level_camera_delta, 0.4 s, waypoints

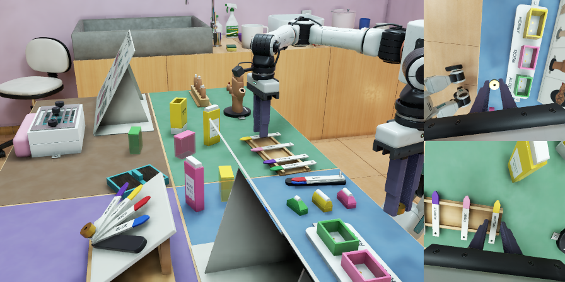R 144 488 1206, 0 100 0, -31 0 95, 34. L 343 429 682, 0 100 0, -89 0 -45, 25. Base. Camera 1342, 0 40 92, 100 1 0

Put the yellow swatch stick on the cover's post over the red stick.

R501509500500500500500 L500500500500500500475 B500500500
